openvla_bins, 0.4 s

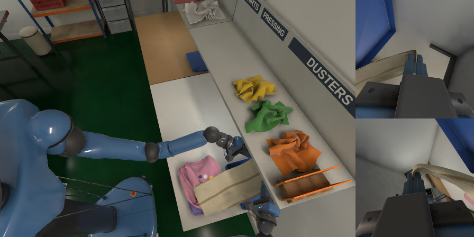R 376 278 725, 34 -69 64, -32 55 77, 3. L 355 171 791, 90 44 6, 32 -55 -77, 5. Base. Camera 1002, -3 -51 -86

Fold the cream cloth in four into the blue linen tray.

128 128 128 128 128 128 14 128 128 128 128 128 128 9 169 129 128
